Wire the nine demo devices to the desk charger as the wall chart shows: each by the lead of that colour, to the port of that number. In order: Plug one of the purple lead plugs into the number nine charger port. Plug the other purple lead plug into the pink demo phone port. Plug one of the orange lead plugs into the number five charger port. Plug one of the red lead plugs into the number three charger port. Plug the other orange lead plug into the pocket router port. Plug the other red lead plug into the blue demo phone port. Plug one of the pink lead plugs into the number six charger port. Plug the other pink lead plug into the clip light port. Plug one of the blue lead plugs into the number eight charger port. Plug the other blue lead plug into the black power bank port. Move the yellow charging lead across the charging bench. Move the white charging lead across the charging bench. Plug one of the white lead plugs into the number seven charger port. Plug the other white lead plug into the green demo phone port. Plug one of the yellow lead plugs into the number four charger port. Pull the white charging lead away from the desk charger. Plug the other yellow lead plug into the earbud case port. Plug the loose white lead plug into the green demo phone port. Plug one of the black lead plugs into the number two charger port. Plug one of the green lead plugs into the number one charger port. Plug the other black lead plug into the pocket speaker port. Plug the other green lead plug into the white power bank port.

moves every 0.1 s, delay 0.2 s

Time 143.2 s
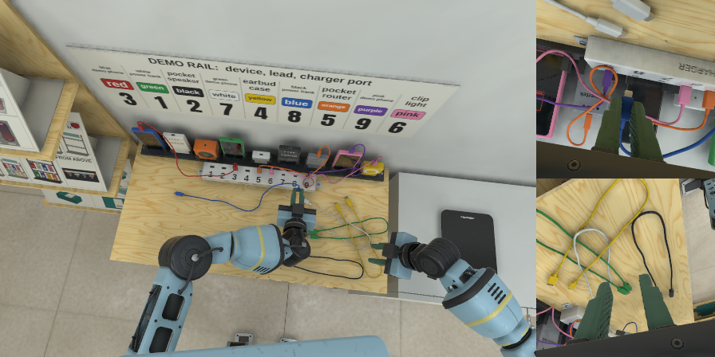C573 R573756269459590513470500405030e636697196 L522767320511542590401499513011e453701262

L498506527
L498508522501500499500
L499509514
L500507507e500513499
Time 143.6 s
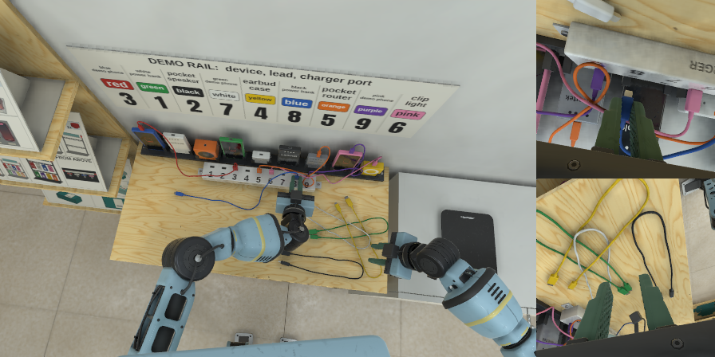C573 R573756269459590513470500405030e636697196 L521770331511542590401501512011e454705261

L500506503e497512499
hold
L500500501
hold
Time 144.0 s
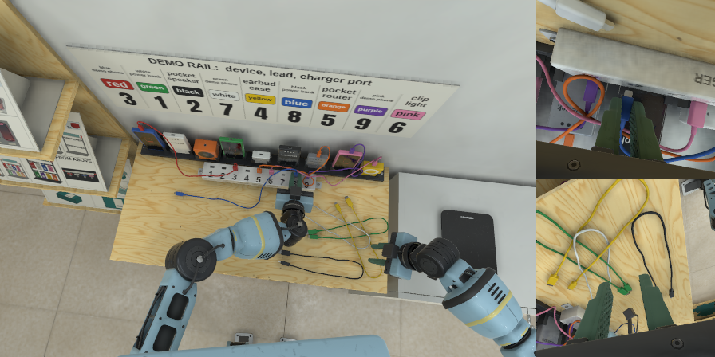C573 R573756269459590513470500405030e636697196 L521773334511542590401501512011e454709260

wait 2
L500503499
L500506499
L500507500
L500508499
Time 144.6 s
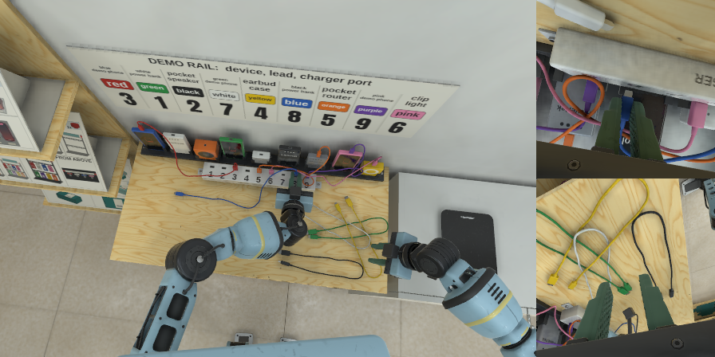C573 R573756269459590513470500405030e636697196 L521773333511542590401501512011e455710260

L500509499
L500510499
L500510499
L500511499
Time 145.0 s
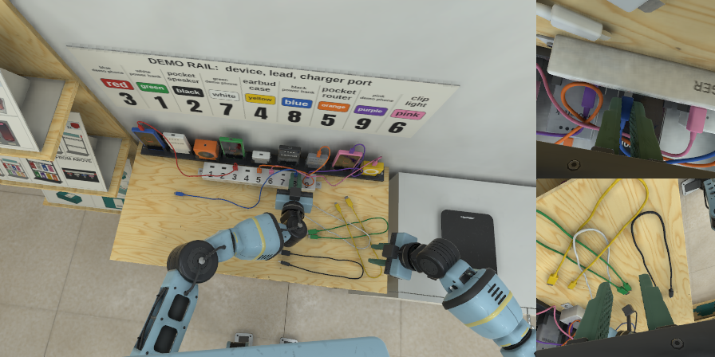C573 R573756268459590513470500405030e636697196 L521774334511540591401501512011e455712259

L500511499
L501509499
hold
hold
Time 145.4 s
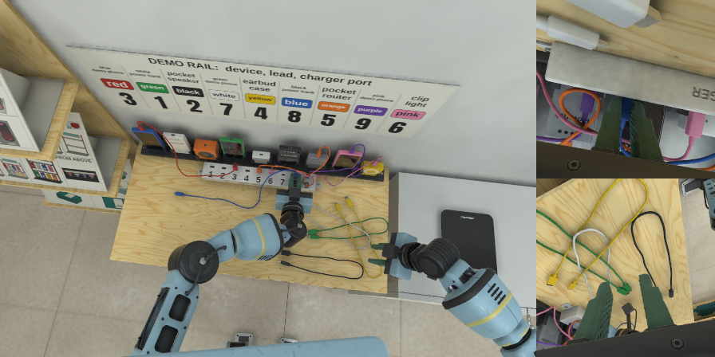C573 R573756268459590513470500405030e636697196 L521775334511540591401501512011e455713259

hold
L500502500498500500500
L501503499497500500500
L501501499
L501498499
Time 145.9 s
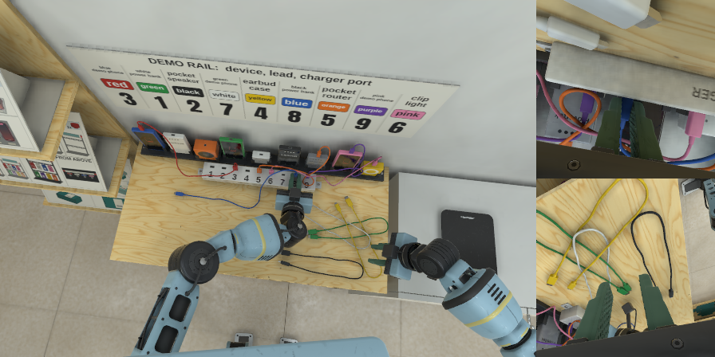C573 R573756268459590513470500405030e636697196 L521775334511540591401501511011e455712260

hold
hold
hold
hold
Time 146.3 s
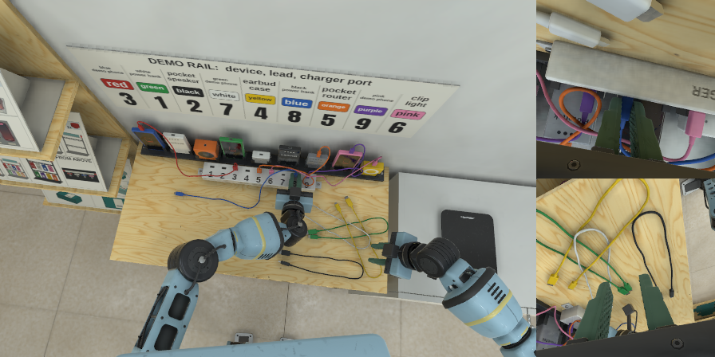C573 R573756269459590513470500405030e636697196 L521775334510542590401501511011e455712260

L501499499500501500512
hold
hold
L499502500
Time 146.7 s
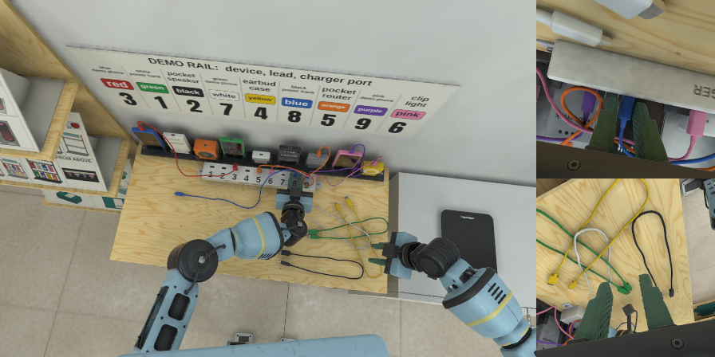C573 R573756269459590513470500405030e636697196 L522775334511542590401501512023e455712260

hold
hold
hold
L498496486
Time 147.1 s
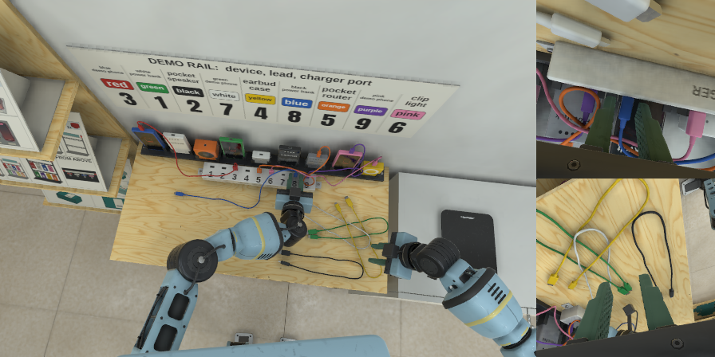C573 R573756269459590513470500405030e636697196 L521775333511542590401501512023e455712260

L496491472500499499500
L493488466499493493500
L490488467497487485500
L488488472495483479500e488500503
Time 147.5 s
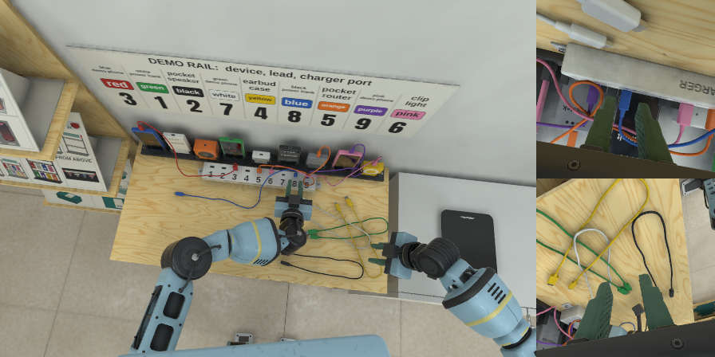C573 R573756269459590513470500405030e636697196 L520773326511542590401503510023e452709261

L486489478495479476505
L485488482496477475500
L484488483496476475500
L481487486497476476500
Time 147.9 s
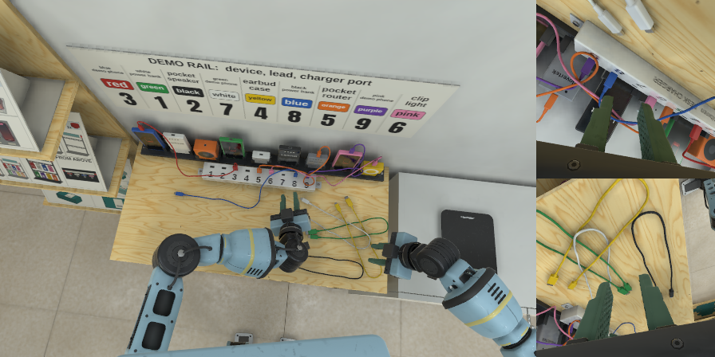C573 R573756269459590513470500405030e636697196 L515767314500547588408534482028e446709262

L480488488498476476500
L478489490499476476500
L477489492500476477500e486508498
L475491494500475477500e486508498
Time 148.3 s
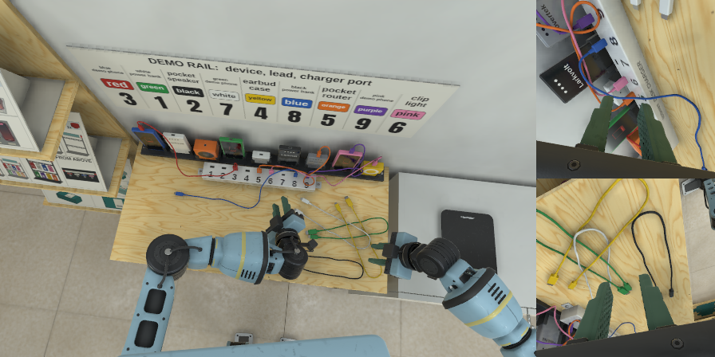C573 R573756269459590513470500405030e636697196 L506762308487553584439562451028e440714262

L474494497500475477500
L473497500501474478500
L473498502502474479500
L473500504502474480500
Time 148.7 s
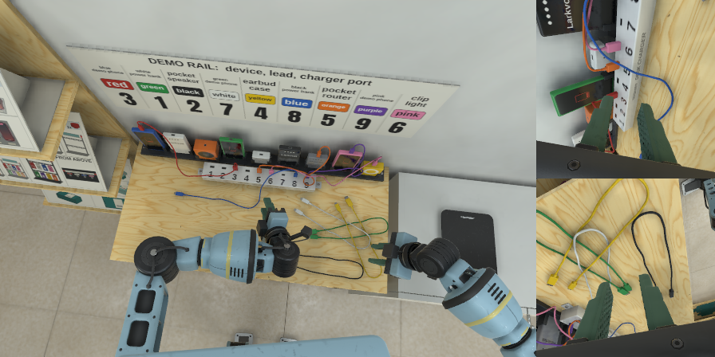C573 R573756269459590513470500405030e636697196 L495758306476560576486576436028e433719261

L473501506503473480500
L474502506503473480500
L474503506504473481500e489510495
L474502506504472482500
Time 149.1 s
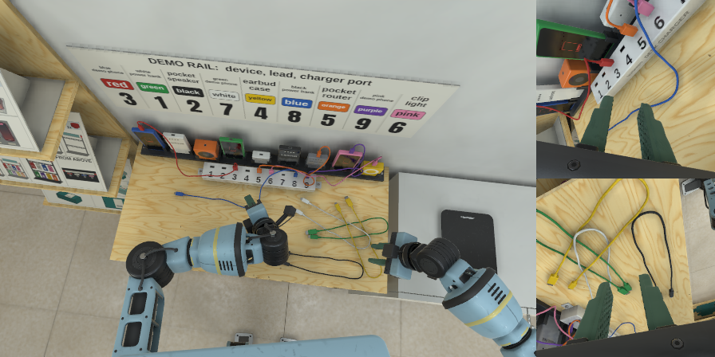C573 R573756269459590513470500405030e636697196 L483758308467567567536574443028e427725258

L473501506504472482500
L474502506505472483500
L474502505506471484500
L474502505506471485500e493506495
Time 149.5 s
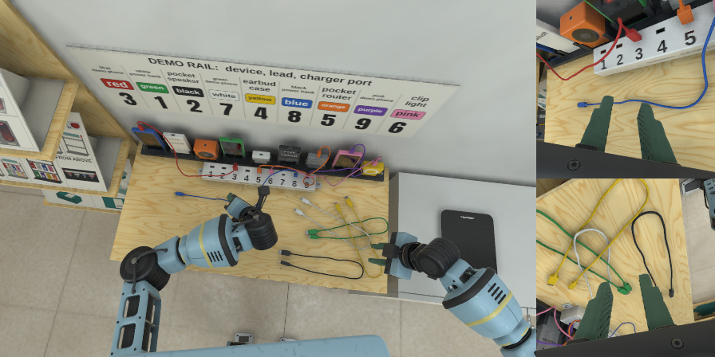C573 R573756269459590513470500405030e636697196 L471759310461574555574561472028e422730256

L473502506506471485500e490498499
L474502506506470486500e489493501
L474502506506470487500e489493501
L474501506506470487500e489493501
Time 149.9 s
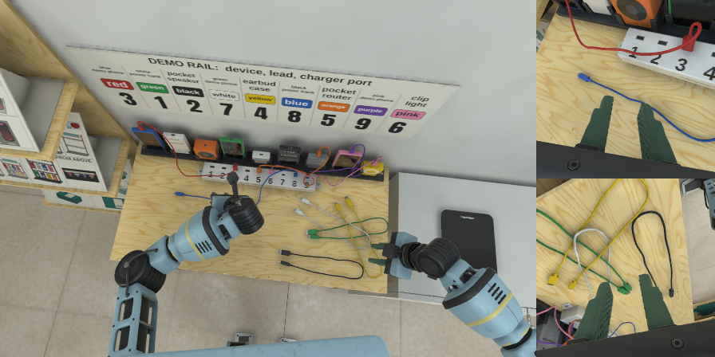C573 R573756269459590513470500405030e636697196 L460760313457579543590541514028e418732254

L474501506506469488500e490494500
L474501506506469489500e491495500
L474502506506468490500e492495500
L473503506507468491500e492496500
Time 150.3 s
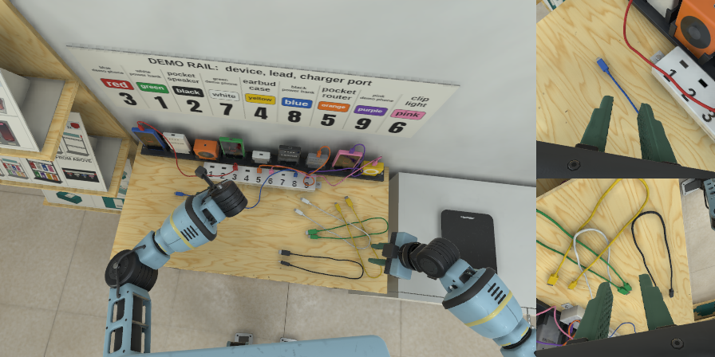C573 R573756269459590513470500405030e636697196 L448760316455585529578522558028e414730254

L474502506507468492500e494498499
L475506505506468492500e497502498
L476512505506470493500e499504497
L479522505504480496500e498507496
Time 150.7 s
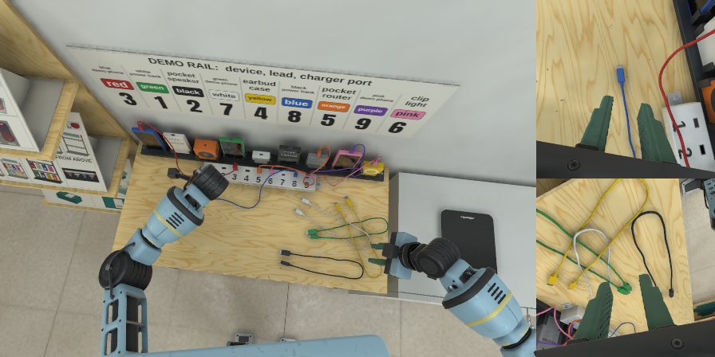C573 R573756269459590513470500405030e636697196 L435762319457590513537504593028e410728254

L483529504502490499500
L490529502
L496521502
L499512500500500500500
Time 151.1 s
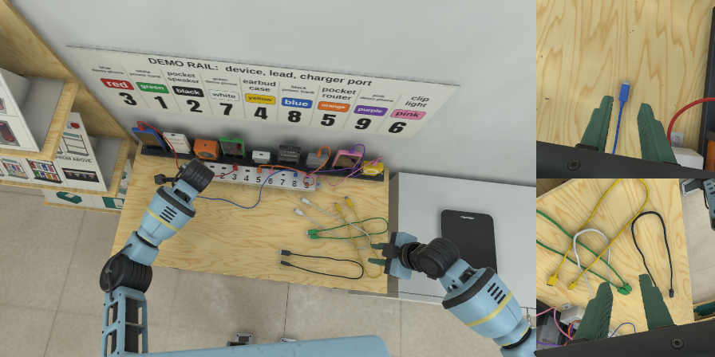C573 R573756269459590513470500405030e636697196 L428772320458591507517500598028e410731252

hold
hold
hold
L496508500
L492516501500499500500
